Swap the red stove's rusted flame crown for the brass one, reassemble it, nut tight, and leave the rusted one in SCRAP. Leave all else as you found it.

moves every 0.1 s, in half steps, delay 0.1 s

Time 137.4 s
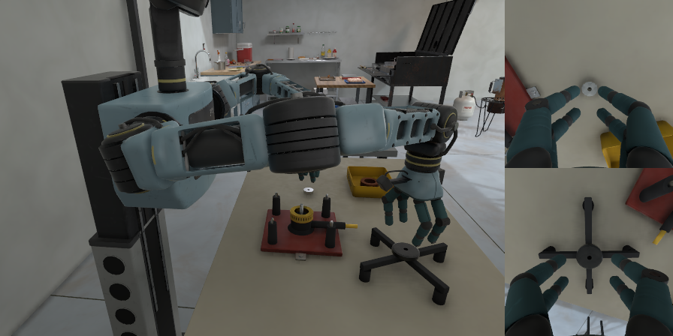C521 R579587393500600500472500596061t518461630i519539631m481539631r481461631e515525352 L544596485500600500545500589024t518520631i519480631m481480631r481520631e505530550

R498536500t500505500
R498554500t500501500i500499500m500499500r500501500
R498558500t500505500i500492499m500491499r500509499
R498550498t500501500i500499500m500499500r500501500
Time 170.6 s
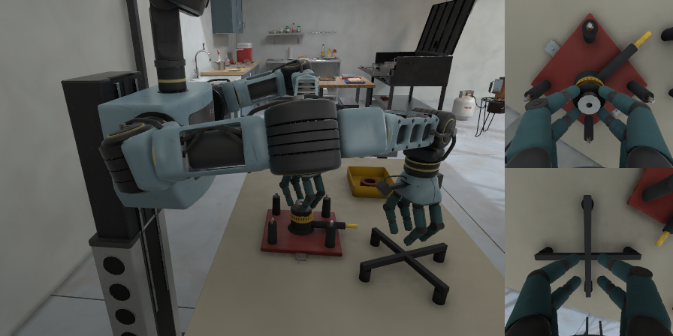C521 R579590393500600500471500596024t519480631i519520631m481520631r481481631e515525352 L529591430500600500567500426025t518521631i519480631m481480631r481520631e534524506

L500500500502364500500
L498498500500364500500
L498498500500364500500
L498498500500364500500
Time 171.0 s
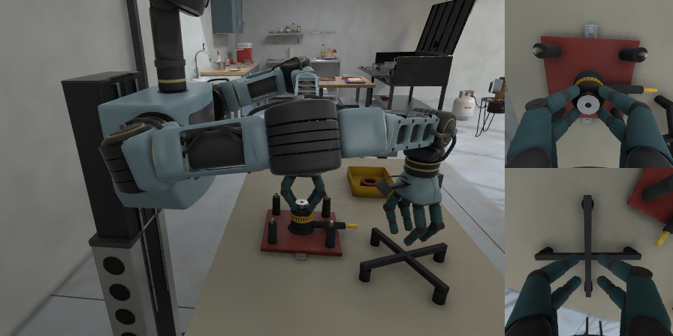C521 R579590393500600500471500596024t519480631i519520631m481520631r481481631e515525352 L530591430500600500600500498025t518521631i519480631m481480631r481520631e534522505

L498498500500364500500e495480493
L498500500500364500500
L498500500500372500500
L498500500502410500500
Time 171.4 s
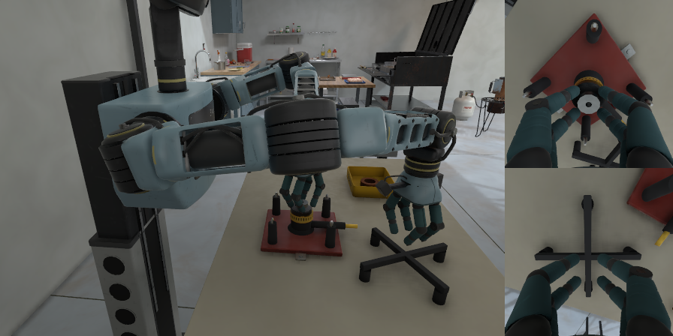C521 R579590393500600500471500596024t519480631i519520631m481520631r481481631e515525352 L530591430500600500570500572025t518521631i519480631m481480631r481520631e533519505

L498498500500452500500
hold
hold
hold
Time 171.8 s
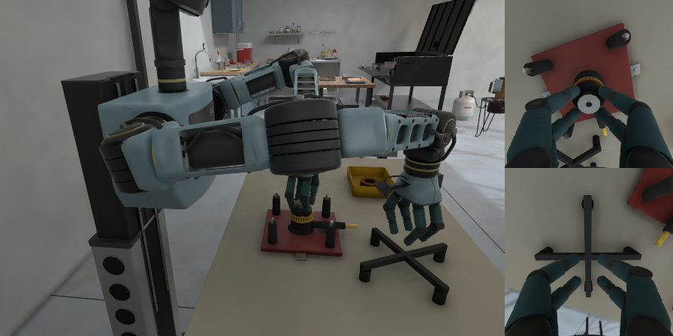C521 R579590393500600500471500596024t519480631i519520631m481520631r481481631e515525352 L530591430500600500545500589025t518521631i519480631m481480631r481520631e533517505

Lt500495500i500505500m500505500r500495500
Lm500509500
Lt500495500i500505500m500504500r500495500
Lt500494500i500505500m500505500r500495500
Lt500497500i500503500m500501500r500497500
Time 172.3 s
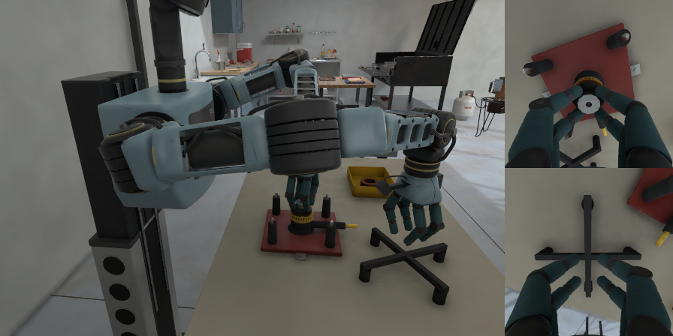C521 R579590393500600500471500596024t519480631i519520631m481520631r481481631e515525352 L530591430500600500545501589016t518516631i519484631m481485631r481516631e533517505

L498500500500508500500t500496498i500506498m500506498r500495498
L498500500500546500500t500494497i500510496m500510496r500491496
L498500500500588500500i500509496
L498498500500620500500t500494498i500510496m500509497r500492497
